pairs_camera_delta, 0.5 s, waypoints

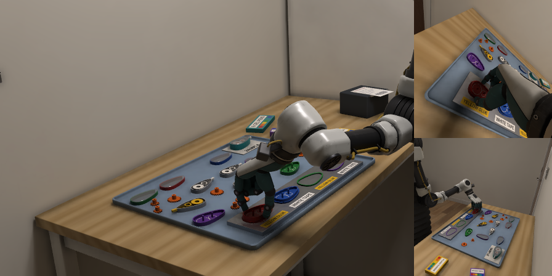R 102 148 1172, 8 95 31, -77 -14 62, 24, tips 16 21 125, 15 74 126, 6 44 64, -10 42 57, -22 41 52. Base. Camera 546, -8 -95 -31

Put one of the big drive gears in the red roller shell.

position x=+0 y=+0 z=+0 grip=+10 thumb thumb_x=-1 thumb_y=-7 thumb_z=+0 index index_x=+0 index_y=+6 index_z=+0 middle middle_x=+0 middle_y=-1 middle_z=+9 ring ring_x=+0 ring_y=-3 ring_z=+7 little little_x=+1 little_y=-3 little_z=+5 | base forward=+0 left=+0 turn_left=+0.0
